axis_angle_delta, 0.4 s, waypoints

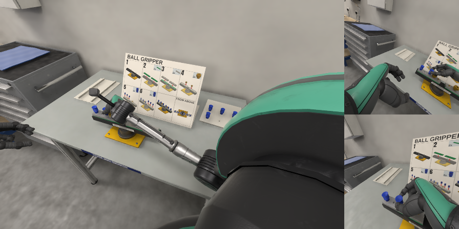R 619 -165 126, 60 42 -68, 62 -78 7, 6, tips 17 33 124, 17 62 125, 6 45 62, -10 43 56, -22 42 50. L 588 93 183, -15 -75 -64, -98 20 0, 40, tips 15 -19 124, 24 -75 125, 7 -74 125, -10 -40 66, -22 -39 59. Base. Head -42 43. Camera 73 -56 567, 53 -49 -70, -67 -74 2

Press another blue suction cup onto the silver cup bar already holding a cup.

right position: 0.0 0.2 -0.6; rotation: 0.13 0.20 0.97 0.7; gripper: 0.0; thumb: 0.2 1.8 -0.6; index: 0.2 -1.6 -0.6; middle: 0.0 0.0 0.0; ring: 0.0 0.0 0.0; little: 0.1 -0.1 0.1
left position: 0.0 0.0 0.0; gripper: 4.0; thumb: 0.0 0.0 0.0; index: 0.0 0.0 0.0; middle: 0.0 0.0 0.0; ring: 0.0 0.0 0.0; little: 0.0 0.0 0.0
base: 0.0 0.0 0.0
head: 0.2 -0.1
